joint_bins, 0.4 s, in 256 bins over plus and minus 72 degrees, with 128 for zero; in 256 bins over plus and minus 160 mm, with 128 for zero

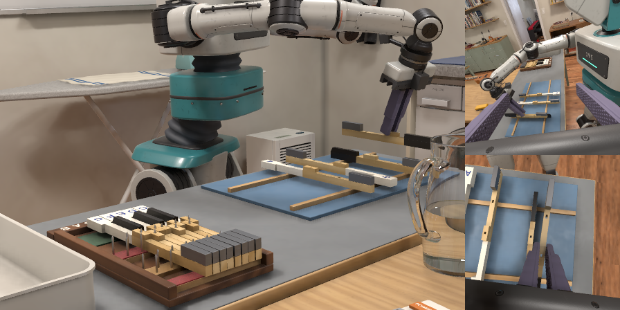R joints 96 7 -110 41 -54 94 -123, 536 -77 108, -33 16 -93, 42 91 0, 12. L joints 73 51 -16 87 -43 106 -42, 382 221 466, -12 -92 -38, -97 18 -13, 128. Torso joints 312. Base. Camera 970 -1731 423, -45 87 -22, 89 45 -3

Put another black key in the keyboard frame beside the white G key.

142 162 123 165 133 118 155 0 128 128 128 128 128 128 128 255 128 128 128 128
